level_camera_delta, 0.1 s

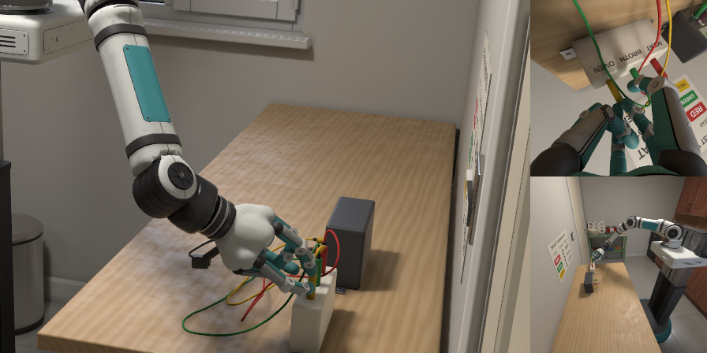R 88 531 1195, 80 55 24, 53 -83 17, 17, tips 0 28 100, 33 -11 147, 7 8 148, -8 8 148, -33 -11 147. Camera 658, 2 31 95, 100 -6 0

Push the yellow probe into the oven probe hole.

R500509502500500502486t500500500i500501500m497498498r504499498l500500500
